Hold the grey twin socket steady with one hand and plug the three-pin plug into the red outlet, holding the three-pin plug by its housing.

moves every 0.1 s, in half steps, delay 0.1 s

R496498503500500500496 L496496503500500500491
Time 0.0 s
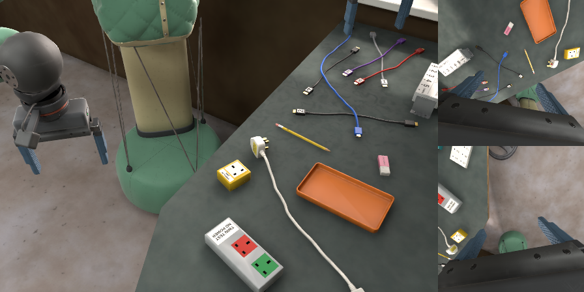C544 R429637381500600500402500481110e325596452 L582616462500600500402500481110e622579581

R506498505502498496500 L485508495502498501500
R517498510502496492492 L466524482508496502482
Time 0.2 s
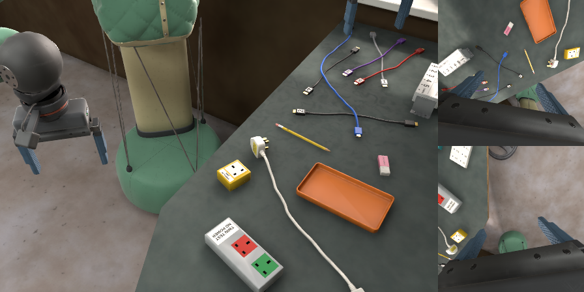C544 R430637382501600500402501480106e325596452 L581616461500600500402500481101e622579580

R533498515505494485500 L444542469514496504500
R544500518507492481496 L428554460515494505491e472478408
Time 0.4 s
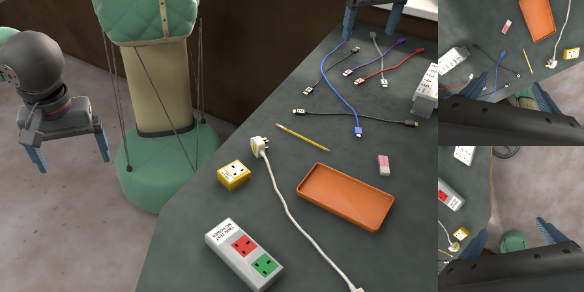C544 R433637383505600502403506478102e325598452 L576621458498600505402500479092e620577574

R553500523508490477500 L419562456518494504500e468480399
R556498526509490476496 L419562456518494504491e463486395
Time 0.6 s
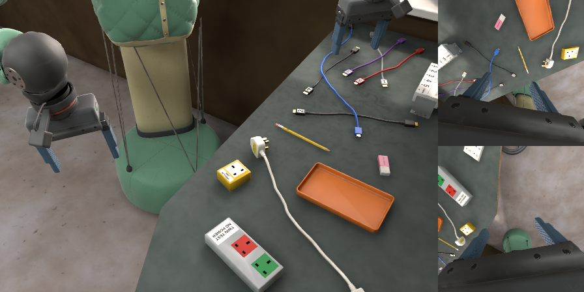C544 R439638385513599505404513475098e327600451 L569627453497599512403500477083e618575565

R557496529510490474500 L417564455517492506500e459496388
R555498528509490476496 L421560457517492506492e456498391
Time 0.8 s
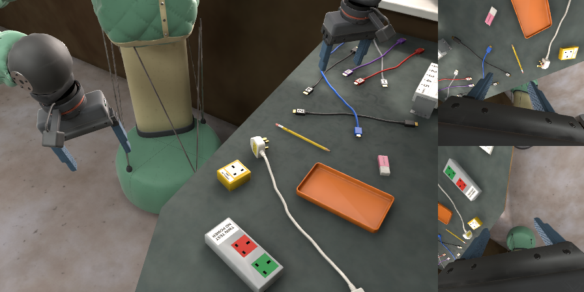C544 R445637388521597509407523473094e328604451 L560635448494598518403499474074e614574555

R556496526509488476500 L420560458517492506500e453504392
R556498526509488476496 L420560458517492506491e450512390
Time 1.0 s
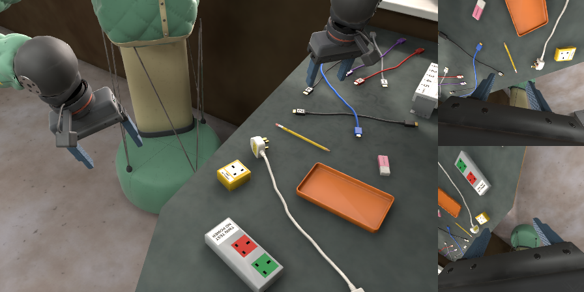C544 R451637390529595513410532470090e329606450 L552641444492597524404499471066e610574546

R556498526509490476500 L419562456517492506500e444520388
R554496525509490476496 L420562454517494506491e441524391
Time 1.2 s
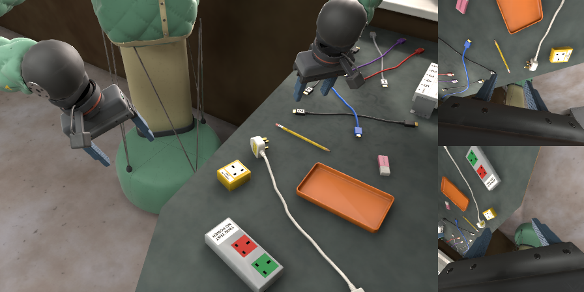C544 R457637393536591518414540468086e331610449 L544648439489595531405499469057e605575535

R556496526509490476500 L420566458517494506500e439532394
R557496529510490474496 L421568465515494505500e440538401
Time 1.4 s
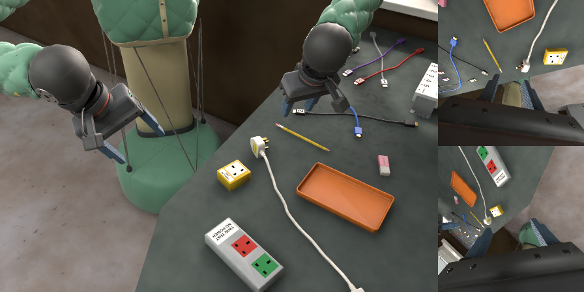C544 R463637395543587522419548466082e333613449 L536655434487592536406500467048e599577526

R555496528510490474500 L435574483512494503500e451544420
R552496526507490475496 L454576505507496503500e473548450
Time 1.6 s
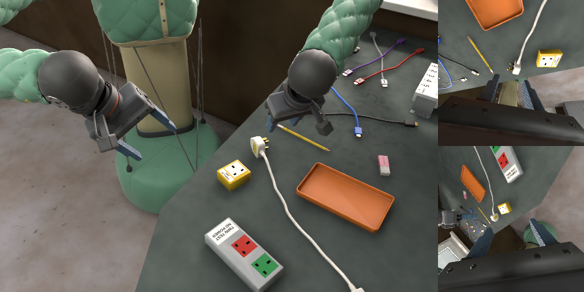C544 R469637398550582527426557465078e336617448 L529663431485590541407500465048e595581519

R550494525506490478500 L469568519504498502500e486542469
R544496523507492481496 L483552523500498500497e493534481
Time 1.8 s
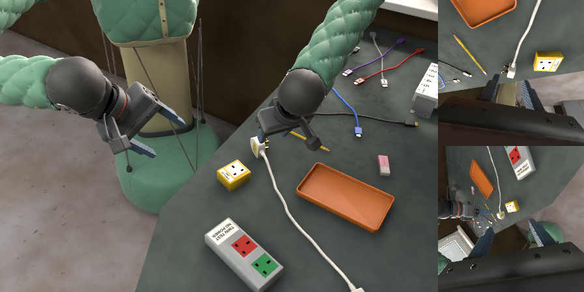C544 R474637400555577531432563464074e338621448 L526671433484589542407500464048e594584517

R534494518507494485500 L492530518498500499497e493522486
R525496514506494487500 L498512510500500500500
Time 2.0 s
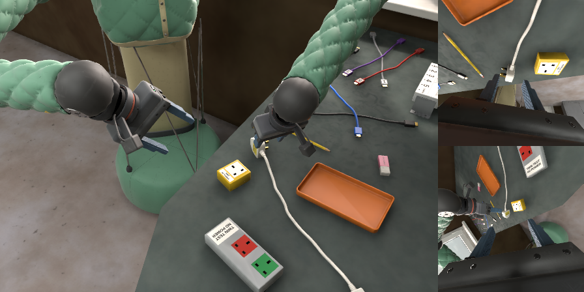C544 R478637402558574534436568464070e340624447 L525675435484589542407500464048e595586517

R514496509502496490500
R505498504 L497496501
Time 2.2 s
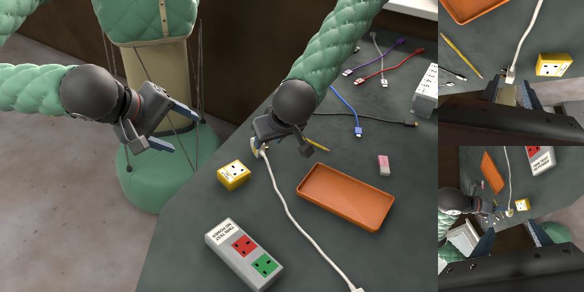C544 R480637403560571536439570464070e341626447 L525675435484589542407500464045e595586517

hold
hold
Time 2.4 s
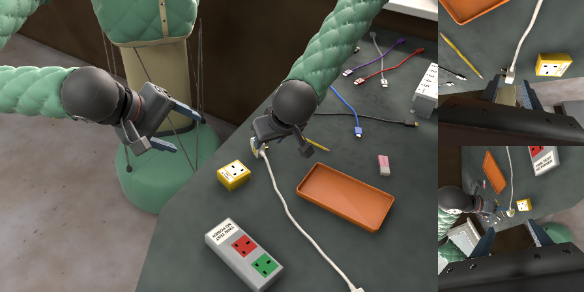C544 R480637403561571536440571463070e341626447 L525675435484589542407500464045e595586517

hold
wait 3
R496496503
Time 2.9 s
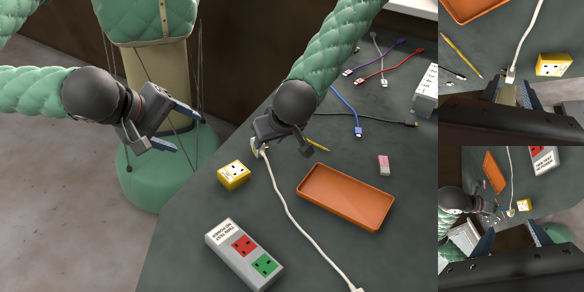C544 R481637403561571536439571464070e341626447 L525675435484589542407500464045e595586517

R496494505 L495494502
hold
L496494503
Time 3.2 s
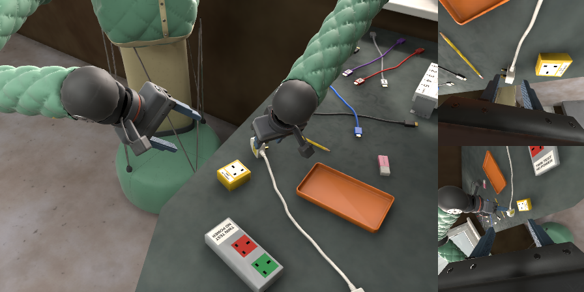C544 R480637403561571536439571464070e341626447 L524675435484589542407500464045e595586517

R497496501
hold
L498498504
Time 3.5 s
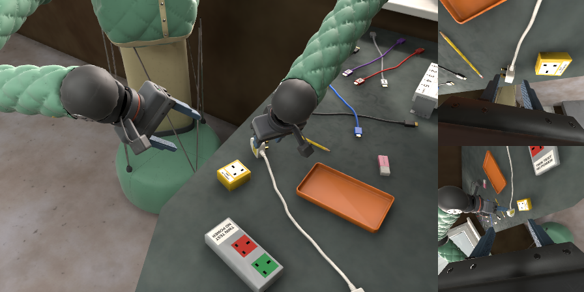C544 R480637403561571536439571464070e341626447 L524675435484589542407500464045e595586517

L496512509
L492530518
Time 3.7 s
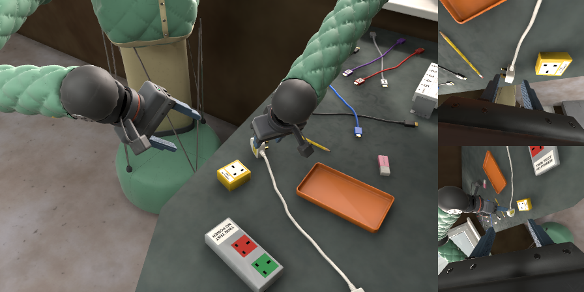C544 R480637403561571536439571464070e341626447 L524676436484589542407500464045e595586517

L491544524497498501500
L491546524e498526490
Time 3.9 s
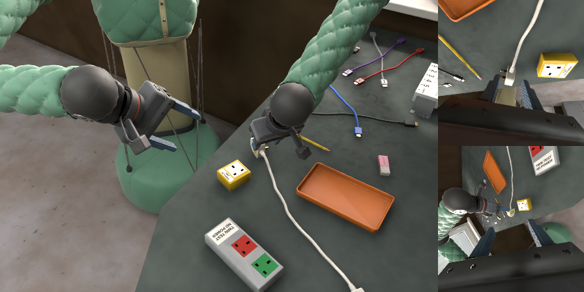C544 R480637403561571536439571464070e341626447 L523681438483589542407500463045e596589517

L492542523
L489532519
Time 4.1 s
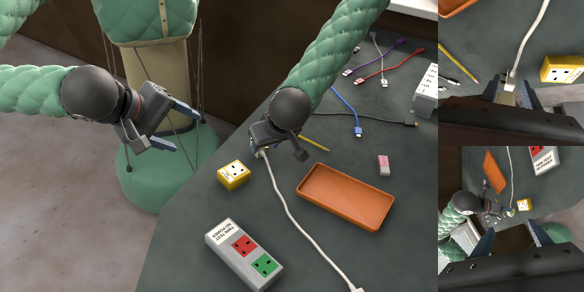C544 R480636403561571536439571464070e341626447 L523686440483589541407499463045e597590518

L492518512
hold
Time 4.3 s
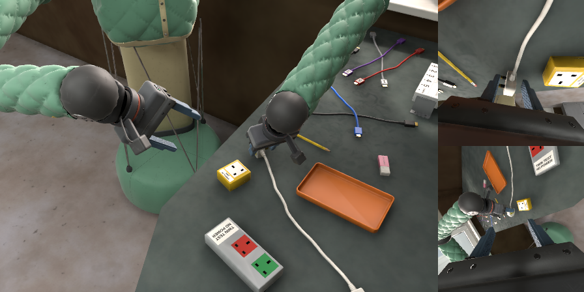C544 R480637403561571536439571464070e341626447 L522688441483589541407499463045e597591518

hold
L499496502500500500460
L499496502500500500460
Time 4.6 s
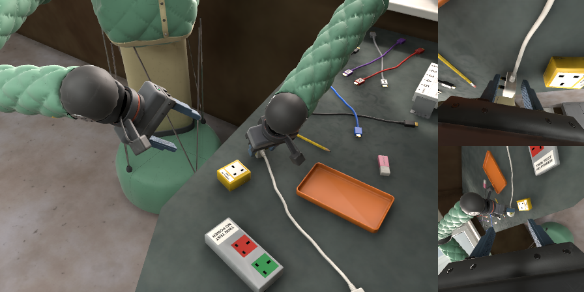C544 R480637403561571536439571464070e341626447 L522688441483589541407499463045e597591518

L497496501500500500460
L497496501500500500474
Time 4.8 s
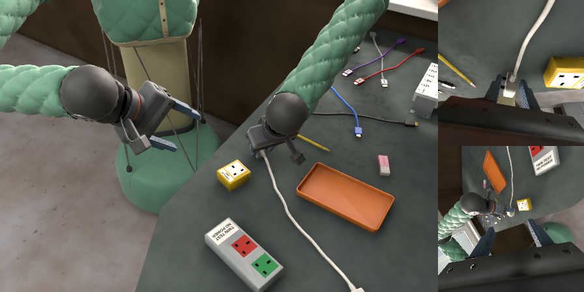C544 R480637403561571536439571464070e341626447 L522688441483589541407499463020e597591518

hold
hold
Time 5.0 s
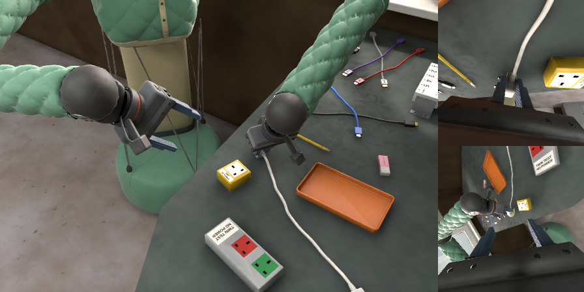C544 R480637403561571536439571464070e341626447 L522688441483589541407499463020e597591518

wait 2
R500502504 L497472501
R506506507 L496448500
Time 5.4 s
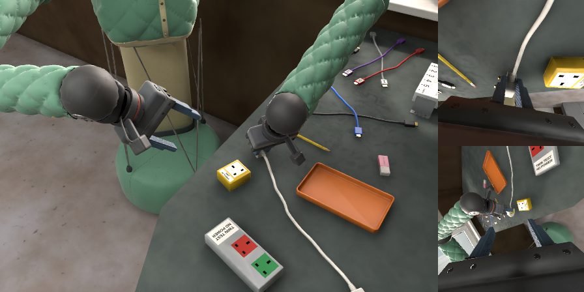C544 R480637403561571536439571464070e341626447 L522688441483589541407499463020e597591518

R511512510 L488430488496498509500e495484497
R515514511 L478428472491496520500
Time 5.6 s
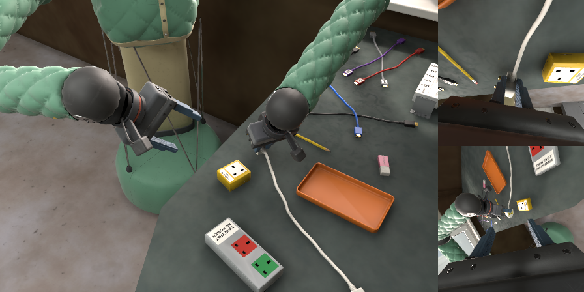C544 R481638404561571536439571464070e342627447 L522682441482589541407499463020e598588519

R516520512 L473440459486494529500
R520522514 L470462455486492531500
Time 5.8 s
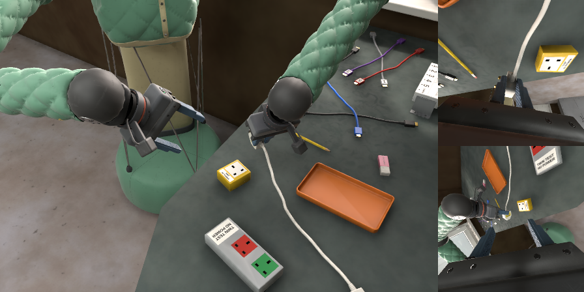C544 R483640405561571536439571464070e343628447 L519675437474589537408489462020e599589521

R522526515e523516498 L469474453483492532500
R523526517e527510495 L465474453482492534500
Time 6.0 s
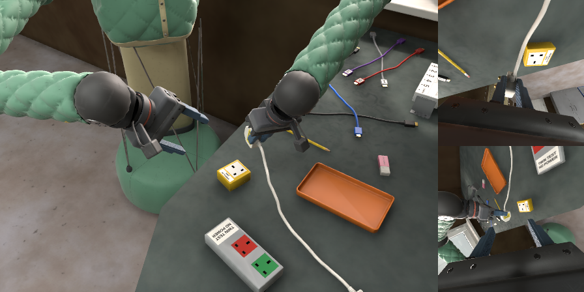C544 R485643406561571536439571464070e344629447 L516672432463587532411477460020e600592521

R519520516500500500500e526514497 L467472453482492534500
R517518515e526516497 L467472453485492533500
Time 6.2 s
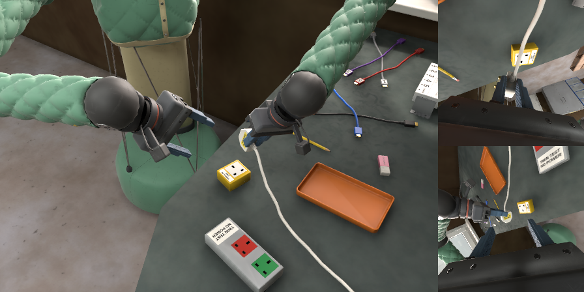C544 R488646407561571536439571464070e345630447 L513669427452584525416464459020e601595522

R515518511e526516497 L467472453485492533500
R513518510e523516498 L467472453482492534500
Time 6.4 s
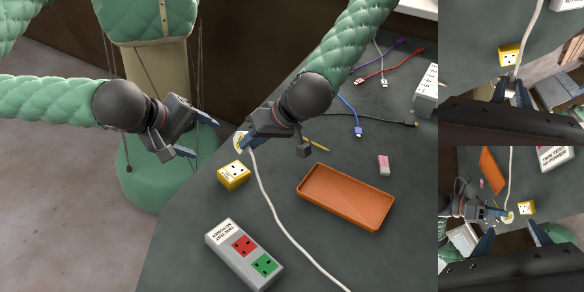C544 R490648409561571536439571464070e346631447 L510667422442579519422453460020e601598522

R511512510e523516498 L471472458483494532500
R511510510 L474474461485494528500
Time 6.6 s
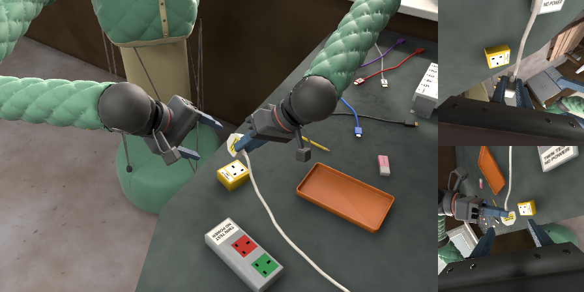C544 R492650409561571536439571464070e347632447 L507664417433573513429441461020e601602522

R507508508 L479478470488494521500
R504506506 L483484479492496516500
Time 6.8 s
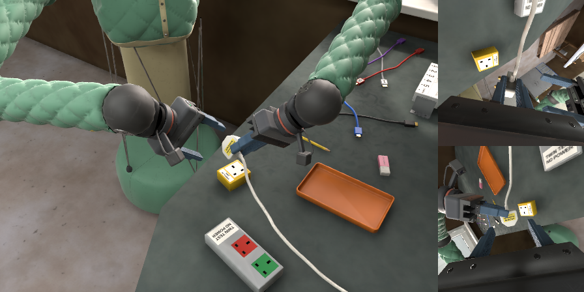C544 R493651410561571536439571464070e348633447 L504662413426567508436433463020e601606521

R500500504 L490490489496498509500
hold
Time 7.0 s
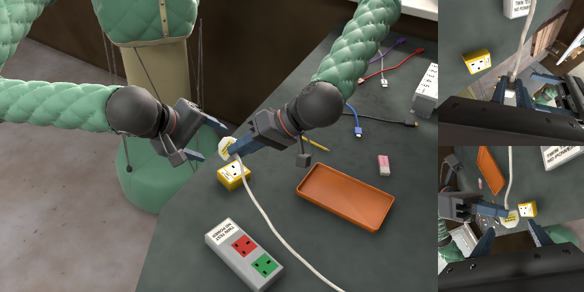C544 R493652411561571536439571464070e348633447 L503661411423563506440429463020e601607521

hold
hold
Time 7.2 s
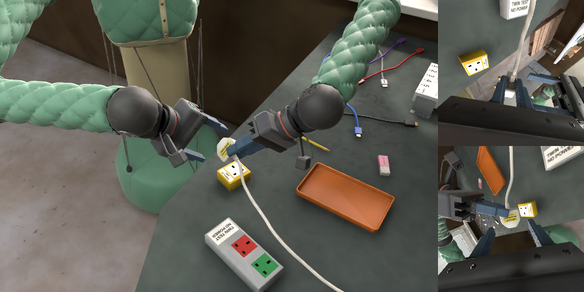C544 R493652411561571536439571464070e348633447 L503661411422563506440429464020e601607521

hold
R510510507
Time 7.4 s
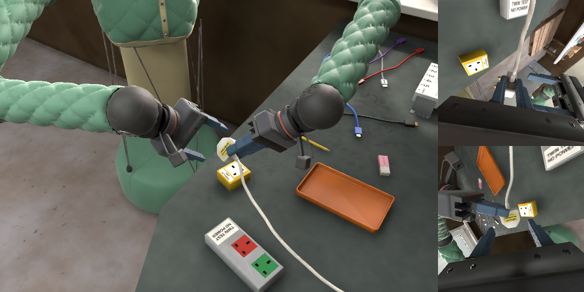C544 R493652411561571536439571464070e348633447 L503661411422563506440429464020e601607521

R523524513502500501500
R529532518
